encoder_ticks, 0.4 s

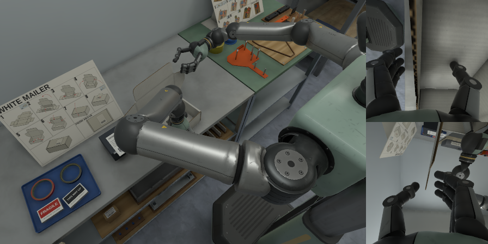R joints 72 28 -86 62 -16 56 -44, 666 32 253, -4 100 -8, -97 -5 -25, 31, tips 0 -25 145, 23 24 147, 0 24 147, -23 24 146. L joints 91 36 -119 101 -56 -4 -20, 507 173 18, 4 -10 -99, 99 13 3, 100, tips 0 60 145, 23 -58 147, 0 -57 147, -23 -58 147. Torso joints 774. Base. Camera 59 516 961, 43 -35 -83, -65 -76 -2
2863,2371,1074,2758,1865,2681,1544,31,0,-25,145,23,24,147,0,24,147,-23,24,146,3088,2461,692,3198,1416,2006,1823,100,0,60,145,23,-58,147,0,-57,147,-23,-58,147,774,0,0,2048

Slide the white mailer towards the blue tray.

2857,2352,1077,2757,1870,2659,1544,32,0,-26,145,23,24,147,0,24,147,-23,24,146,3071,2446,688,3157,1419,2043,1799,97,0,57,146,23,-58,147,0,-58,146,-23,-58,147,773,0,0,2048
